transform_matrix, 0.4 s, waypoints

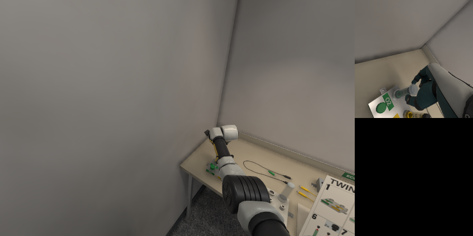R 732 -162 153, 0 -2 -100, 100 -6 0, 19, tips 16 21 124, 15 66 125, 7 45 70, -10 41 62, -22 40 57. Base. Camera 84 10 719, 86 12 -49, 14 -99 0
matrix: 0.064 0.998 -0.003 0.732 0.998 -0.064 -0.018 -0.162 -0.018 -0.002 -1.000 0.153; gripper: 0.019; thumb: 0.016 0.021 0.124; index: 0.015 0.066 0.125; middle: 0.007 0.045 0.070; ring: -0.010 0.041 0.062; little: -0.022 0.040 0.057
base: 0.000 0.000 0.000

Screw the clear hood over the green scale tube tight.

matrix: 0.065 0.998 -0.005 0.732 0.998 -0.065 -0.018 -0.162 -0.019 -0.003 -1.000 0.153; gripper: 0.009; thumb: -0.003 0.030 0.125; index: 0.032 0.059 0.126; middle: 0.007 0.045 0.069
